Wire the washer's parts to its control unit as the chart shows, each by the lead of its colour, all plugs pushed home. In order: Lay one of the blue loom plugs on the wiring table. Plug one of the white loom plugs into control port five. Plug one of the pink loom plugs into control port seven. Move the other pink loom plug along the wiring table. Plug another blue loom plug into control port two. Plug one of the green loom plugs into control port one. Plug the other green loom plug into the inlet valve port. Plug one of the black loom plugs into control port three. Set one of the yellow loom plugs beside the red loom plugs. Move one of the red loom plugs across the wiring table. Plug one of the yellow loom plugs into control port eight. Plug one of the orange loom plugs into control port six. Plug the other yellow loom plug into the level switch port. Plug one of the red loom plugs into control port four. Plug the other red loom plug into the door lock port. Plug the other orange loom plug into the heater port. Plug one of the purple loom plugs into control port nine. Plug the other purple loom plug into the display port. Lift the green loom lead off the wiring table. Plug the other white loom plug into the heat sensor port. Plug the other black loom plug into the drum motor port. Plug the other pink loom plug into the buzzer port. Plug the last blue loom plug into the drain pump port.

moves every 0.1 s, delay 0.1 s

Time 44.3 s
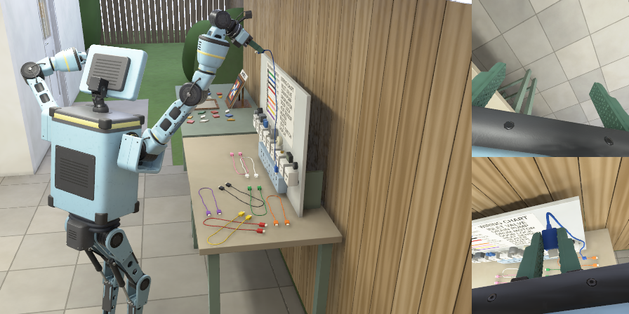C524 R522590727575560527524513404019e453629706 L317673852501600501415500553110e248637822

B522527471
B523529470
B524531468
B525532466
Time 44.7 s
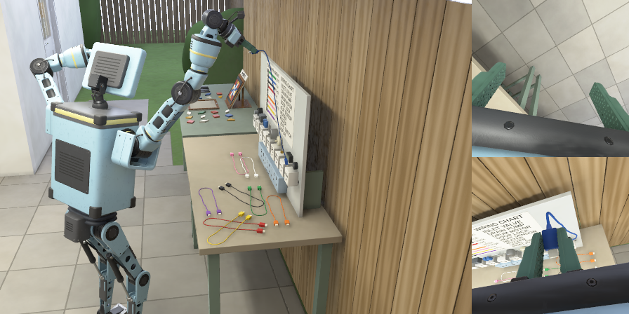C524 R515590726577560520515513402019e445629711 L322673869501600501421500561110e251637845

B527533464
B528534463
B528535462
B529536461
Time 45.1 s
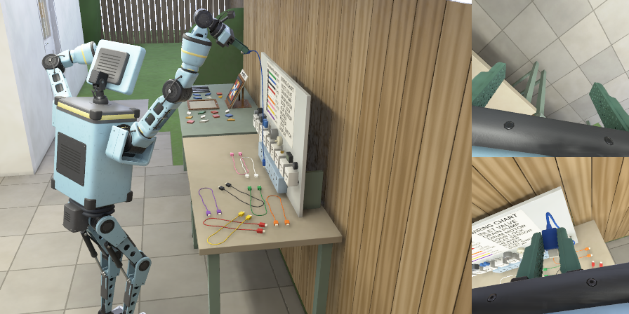C524 R507590725579560511504513401019e435629718 L331674889501600501428500569110e257637873

B530537460
B531538459
B531539458
B532539458
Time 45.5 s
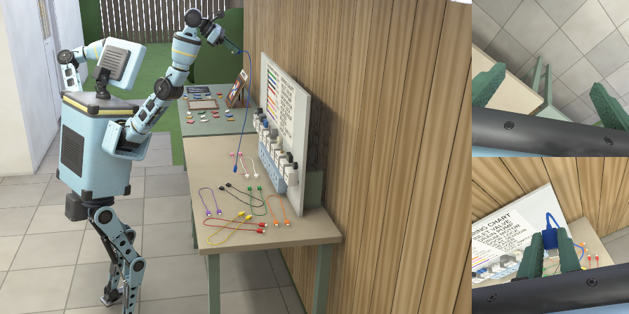C524 R497590725580560501492513401019e425629726 L343674909501600500437500578110e268637902

B532539458
B532538459
B532539458
B531539458
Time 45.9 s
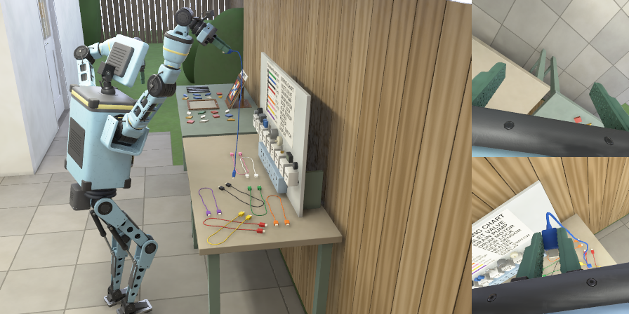C524 R488590726579560491479513403019e417629737 L359673928501600500448500585110e284637932

B531538459
B530537460
B530537460
B529536461
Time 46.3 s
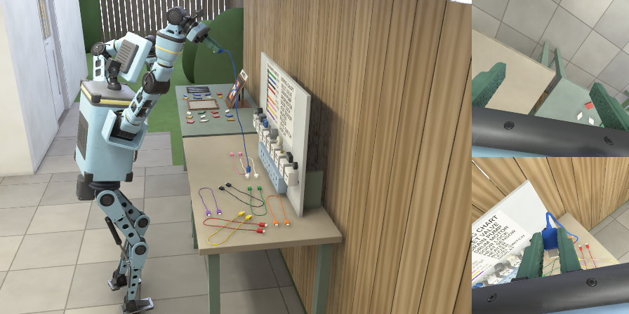C524 R479590729578560481467513406019e409629748 L376674945501600500458500591110e301637957

B528535462
B527533464
B526532466
B525531467
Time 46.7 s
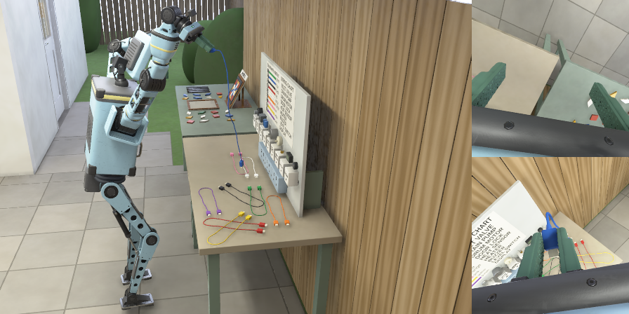C524 R471590731575560473457513411019e404629758 L393674958501600500469500595110e320637979

B523529469
B522528470
B521526472
B519524474
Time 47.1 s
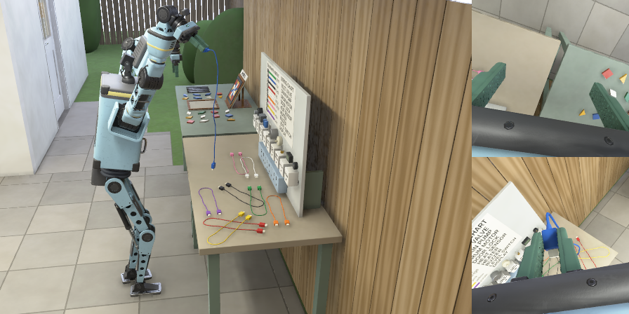C524 R465590735572560466449513415019e401629767 L408674968501600500478500597110e337637994

B517522477
B515520479
B514518481
B512516483
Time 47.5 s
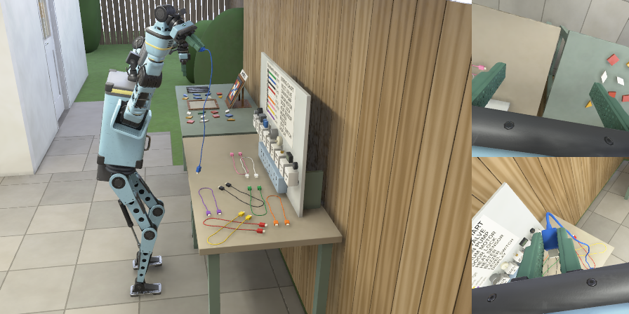C524 R460590737570560461444513419019e399629774 L419674973501600500484500599110e350637999

B510513486
B508511489
B507508491
B505506494
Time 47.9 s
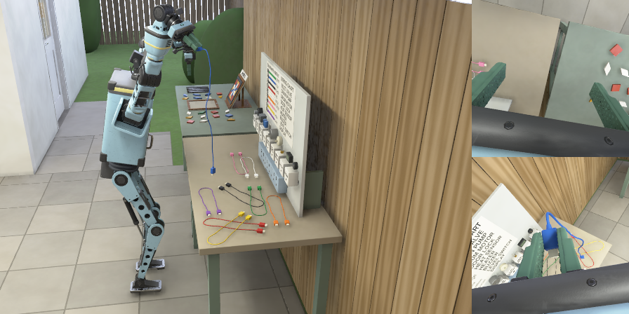C524 R458590739568560459441513421019e398629778 L425674976501600500488500599110e358637999

B502503497
hold
hold
hold
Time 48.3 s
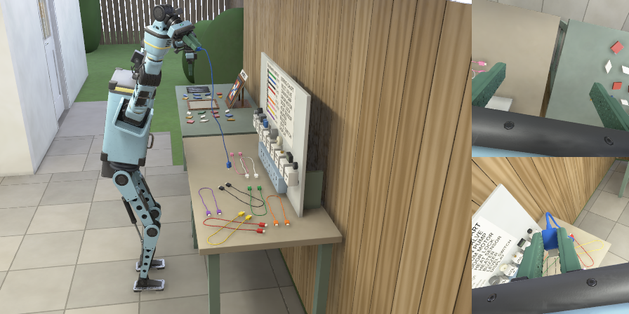C524 R458590739568560458440513421019e398629778 L426673977501600500488500599110e359637999

hold
hold
hold
hold
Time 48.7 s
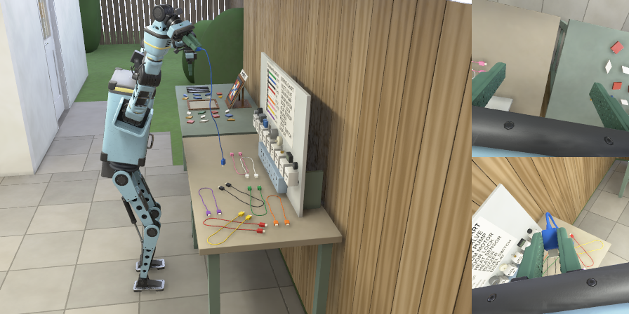C524 R458590739568560458440513421019e398629778 L426674977501600500488500599110e359637999

hold
hold
hold
hold
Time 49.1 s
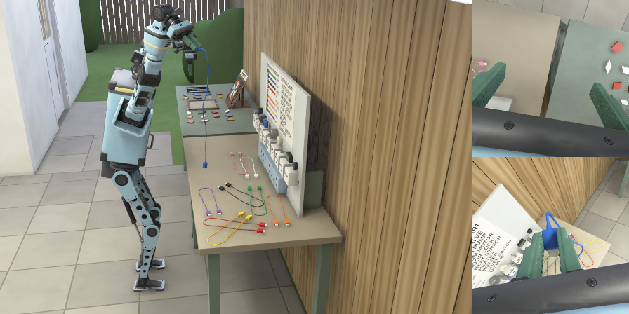C524 R458590739568560458440513421019e398629778 L426674977501600500488500599110e359637999

hold
hold
hold
hold
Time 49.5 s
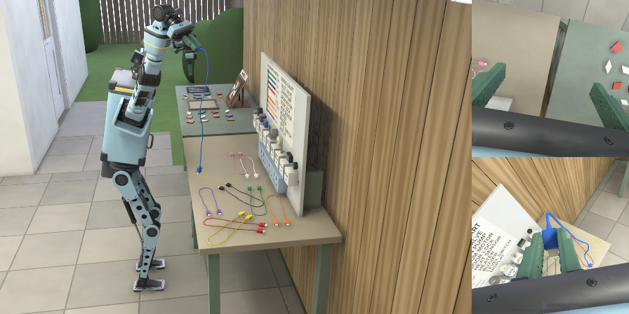C524 R458590739568560458440513421019e398629778 L426674977501600500488500599110e359637999

hold
hold
hold
hold
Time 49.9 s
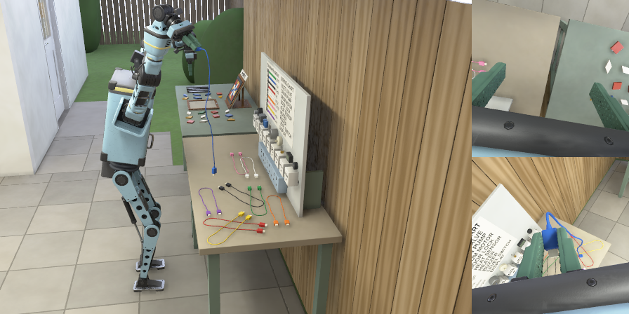C524 R458590739568560458440513421019e398629778 L426674977501600500488500599110e359637999

hold
hold
hold
hold
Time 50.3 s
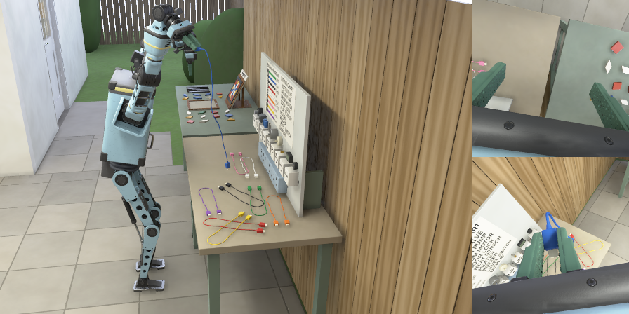C524 R458590739568560458440513421019e398629778 L426674977501600500488500599110e359637999

hold
hold
hold
hold
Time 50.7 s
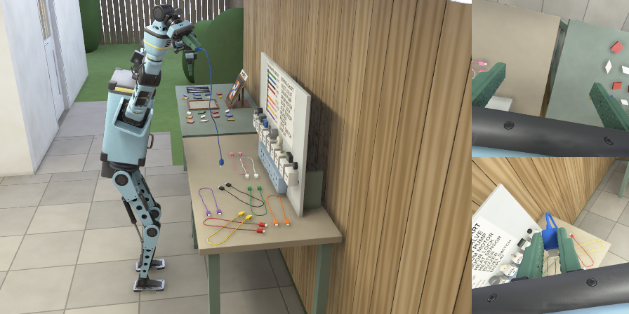C524 R458590739568560458440513421019e398629778 L426674977501600500488500599110e359637999

hold
hold
hold
hold
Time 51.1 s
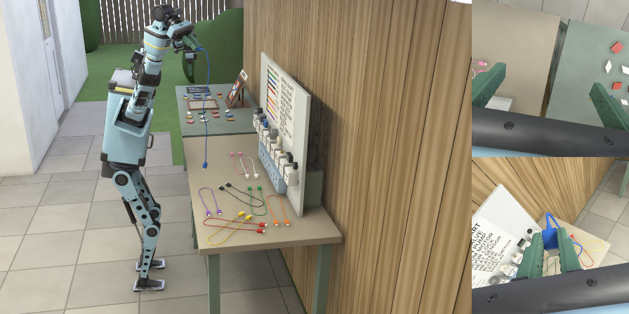C524 R458590739568560458440513421019e398629778 L426674977501600500488500599110e359637999

hold
hold
hold
hold
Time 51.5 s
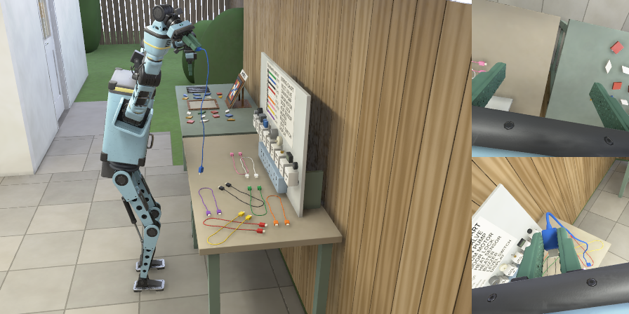C524 R458590739568560458440513421019e398629778 L426674977501600500488500599110e359637999

hold
hold
hold
hold
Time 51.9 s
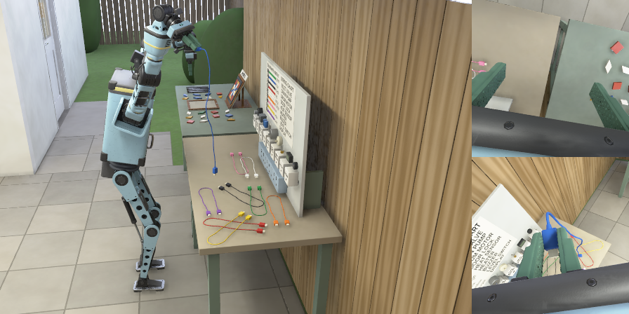C524 R458590739568560458440513421019e398629778 L426674977501600500488500599110e359637999

hold
hold
hold
hold
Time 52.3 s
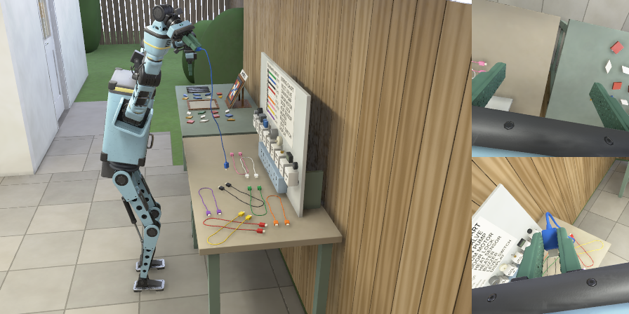C524 R458590739568560458440513421019e398629778 L426674977501600500488500599110e359637999

hold
hold
hold
hold
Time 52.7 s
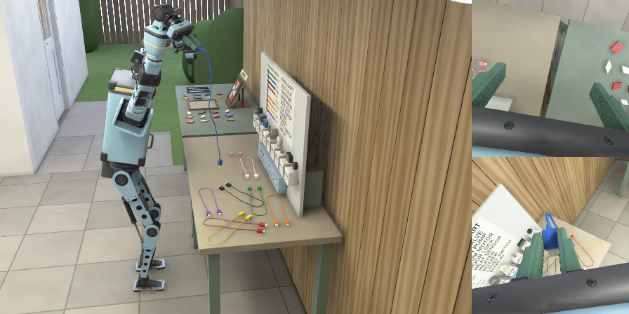C524 R458590739568560458440513421019e398629778 L426674977501600500488500599110e359637999

hold
hold
hold
hold
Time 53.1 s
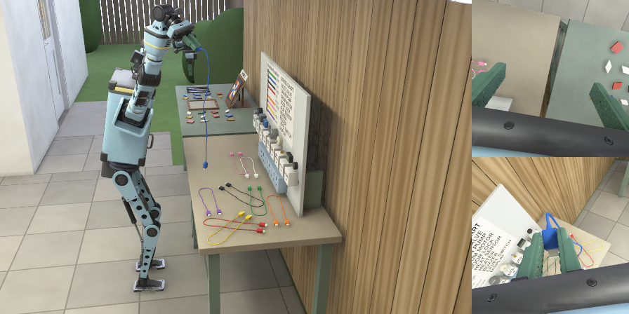C524 R458590739568560458440513421019e398629778 L426674977501600500488500599110e359637999

hold
hold
hold
hold
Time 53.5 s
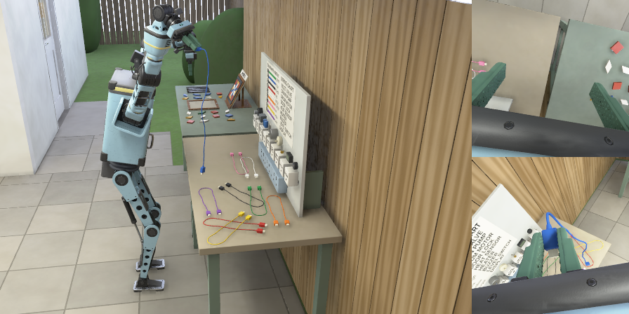C524 R458590739568560458440513421019e398629778 L426674977501600500488500599110e359637999

hold
hold
hold
hold
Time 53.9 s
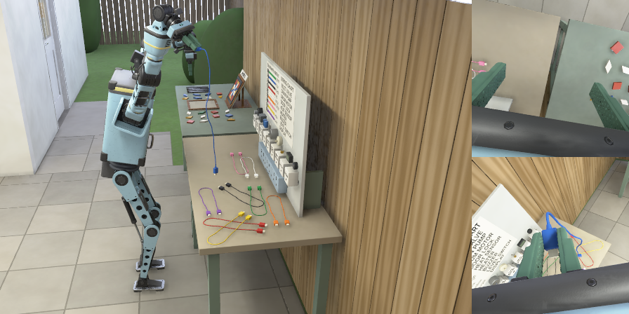C524 R458590739568560458440513421019e398629778 L426674977501600500488500599110e359637999

hold
hold
hold
hold
